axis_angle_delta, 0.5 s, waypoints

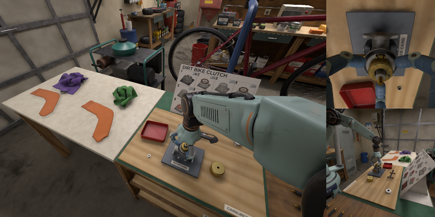R 335 372 100, 0 1 -100, -96 28 0, 51, tips 0 -34 134, 29 17 134, -29 16 134. Base. Camera 41 261 615, 57 45 -69, 62 -78 0

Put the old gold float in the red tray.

position: 0.0 0.0 0.0; rotation: 0.59 -0.75 -0.30 0.1; gripper: 3.9; thumb: 0.0 0.6 -0.2; index: -0.6 -0.3 -0.1; middle: 0.6 -0.3 -0.2
